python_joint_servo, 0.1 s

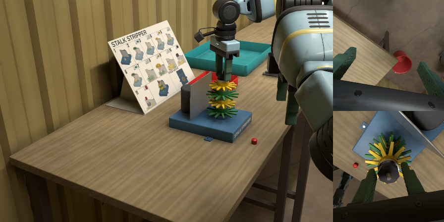R joints -5 139 28 84 130 -78 169, 549 -390 195, 0 0 -100, 47 -88 0, 44. L joints 138 18 -67 97 -70 115 -93, 428 57 287, 0 0 -100, 0 100 0, 110. Torso joints 342. Base. Camera 586 820 629, 11 -90 -42, -99 -12 -2
right.servo_j([-0.083, 2.429, 0.496, 1.471, 2.273, -1.360, 2.958])
right.gripper.move(0.044)
left.servo_j([2.402, 0.313, -1.163, 1.689, -1.215, 2.009, -1.629])
left.gripper.move(0.110)
torso.move(0.342)
base.move(0.000, 0.000, 0.000)

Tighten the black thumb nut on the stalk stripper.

right.servo_j([-0.084, 2.428, 0.496, 1.471, 2.272, -1.361, 2.952])
